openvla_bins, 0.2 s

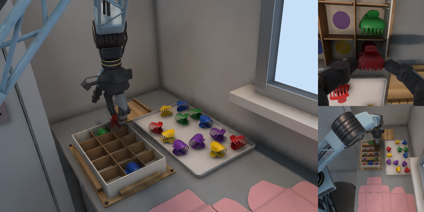R -142 29 936, 1 86 51, -54 -43 73, 43, tips 0 -34 176, 30 122 160, 0 33 178, -30 122 159. Base. Camera 527, -8 -89 -46

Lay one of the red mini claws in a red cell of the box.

129 135 131 128 128 128 68 128 128 128 128 128 128 128 128 128 128 128 128 128 128 128
